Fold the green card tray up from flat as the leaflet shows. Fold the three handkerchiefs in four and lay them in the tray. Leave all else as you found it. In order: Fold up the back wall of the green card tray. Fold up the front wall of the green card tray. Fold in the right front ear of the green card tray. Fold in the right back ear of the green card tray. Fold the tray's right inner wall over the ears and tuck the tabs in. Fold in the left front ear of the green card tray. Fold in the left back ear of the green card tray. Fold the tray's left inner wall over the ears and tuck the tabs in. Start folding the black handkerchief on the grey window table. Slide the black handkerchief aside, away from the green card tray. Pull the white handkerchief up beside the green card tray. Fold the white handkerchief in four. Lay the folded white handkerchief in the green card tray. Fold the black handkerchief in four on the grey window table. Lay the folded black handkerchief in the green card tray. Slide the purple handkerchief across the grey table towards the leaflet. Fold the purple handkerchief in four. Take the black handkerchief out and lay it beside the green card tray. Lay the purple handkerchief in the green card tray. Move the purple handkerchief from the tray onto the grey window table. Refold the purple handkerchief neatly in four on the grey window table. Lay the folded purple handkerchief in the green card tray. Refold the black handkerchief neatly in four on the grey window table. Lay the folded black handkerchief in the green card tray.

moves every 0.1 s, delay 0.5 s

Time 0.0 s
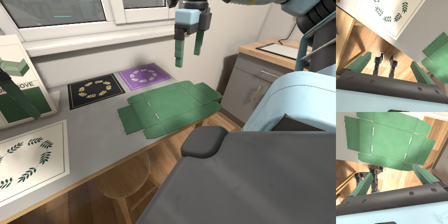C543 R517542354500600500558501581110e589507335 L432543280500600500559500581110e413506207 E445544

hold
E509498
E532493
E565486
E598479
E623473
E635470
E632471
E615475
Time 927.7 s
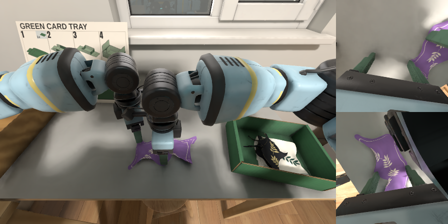C546 R497592298500600499499501600072e574536295 L473592317496600504535505406090e402541290 E500546

hold
hold
L499509501
hold
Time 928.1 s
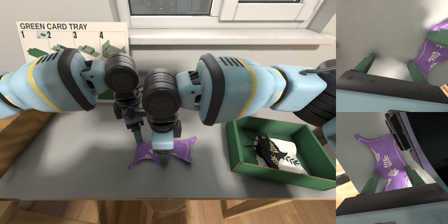C545 R497592298500600499499501600072e574536295 L473592317497600503535504406089e402541290 E500546

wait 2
L498510501
L497510502
L495509503
L494509504
L493510504
L493510504
L493510505
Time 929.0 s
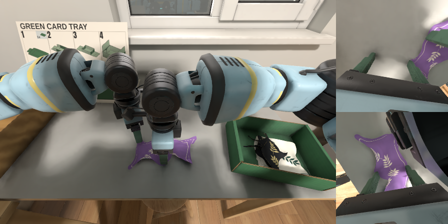C545 R497592298500600499499501600072e574536295 L473592317497600502535503406090e402541290 E500546

L492510505
L492510505
L492510505
L492510505
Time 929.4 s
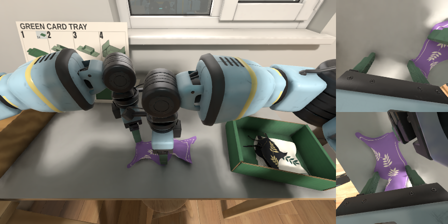C545 R496592298500600499499501600072e573536295 L472593318498600502535502406090e401542289 E500546

L492510505
L492510505
hold
hold
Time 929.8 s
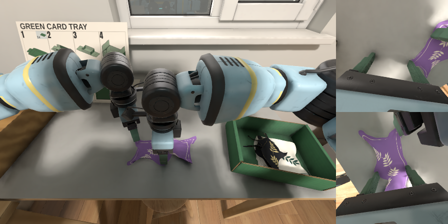C545 R496592298500600499499501600072e573536295 L470593319498600501535502406091e400542289 E500546

hold
L494510503
L495509502
L497509501
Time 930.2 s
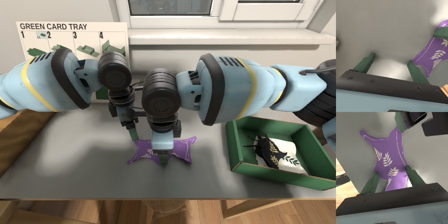C545 R496592298500600499498501600072e573536295 L469593319499600501535502406091e399542288 E500546

L498508500
L498507500
L498504500
L498501501
L498498501
L499494501
L500492501501501500497
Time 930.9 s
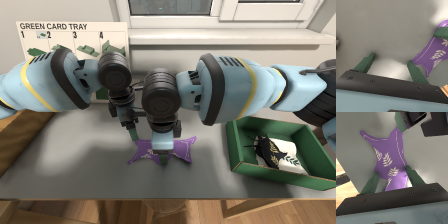C545 R497592298500600499498501600072e573536295 L469593319498600502536502407090e399542288 E500546

L500495497500504499500
L500498492499507499492
L500499487499511498500
L501499482499514497495
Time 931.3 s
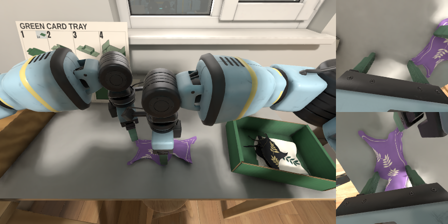C546 R497592298500600499499501600072e574536295 L469592319497600503535504406090e399541288 E500546

L501499480498515497500
L502500480498515498497
L503501480499515499500e495497497
L504502480499516500497e498498499
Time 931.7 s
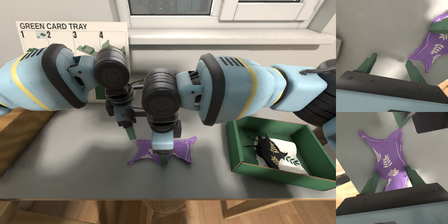C546 R497592298500600499499501600072e574536295 L469589317497600504531504405081e398540288 E500546

L505503480499516501500e502500501
L505504481498515501500
L503505487499510501500
L501506492499506500500
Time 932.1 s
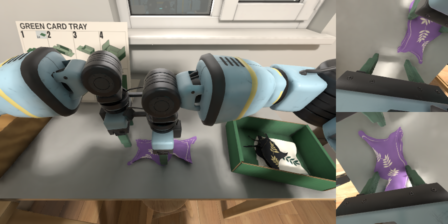C546 R497592298500600499499501600072e574536295 L469589308502600502509502400072e394541286 E500546

L500505497
hold
L500501501500500500500
hold
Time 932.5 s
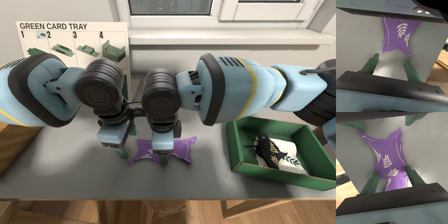C546 R497592298500600499499501600072e574536295 L471589299501600500485501401069e394541286 E500546

R501515498499500499497
R501514499
R501511499
R501510500
